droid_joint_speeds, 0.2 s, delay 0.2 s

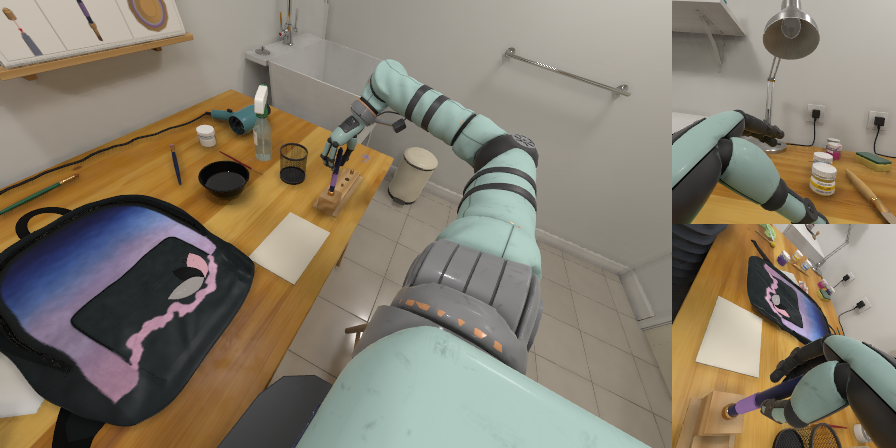R joints -10 90 23 84 157 -100 -48, 391 -522 162, 0 0 -100, 37 93 0, 18, tips 12 24 105, 20 54 105, 5 55 105. L joints -48 52 25 125 46 16 58, 342 449 119, 74 -52 -43, -67 -62 -41, 81, tips 13 10 103, 18 -89 104, 3 -89 105. Torso joints 170. Base. Head -55 43. Camera 153 -69 531, 26 -60 -76, -80 -57 18

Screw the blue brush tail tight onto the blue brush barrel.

[0.00, 0.00, 0.00, 0.00, 0.00, 0.00, 0.00, 0.85, -0.001, 0.020, 0.000, 0.000, -0.018, 0.000, 0.004, -0.019, 0.000, 0.00, 0.00, 0.00, 0.00, 0.00, 0.00, 0.00, 0.00, 0.000, 0.000, 0.000, 0.000, 0.000, 0.000, 0.000, 0.000, 0.000, 0.000, 0.000, 0.000, 0.00, 0.00, 0.00]
